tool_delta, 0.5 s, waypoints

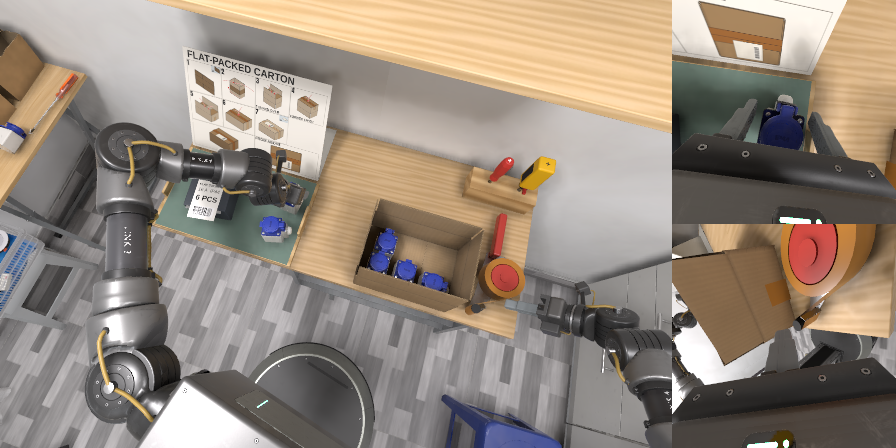R 431 918 117, -70 64 31, 58 77 -27, 0. L -119 975 449, 17 89 41, 92 0 -39, 72. Base. Camera 1046, 1 94 33, 100 -1 0

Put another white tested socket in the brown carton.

R499500500500500500501 L496501508500500500500 B500500500
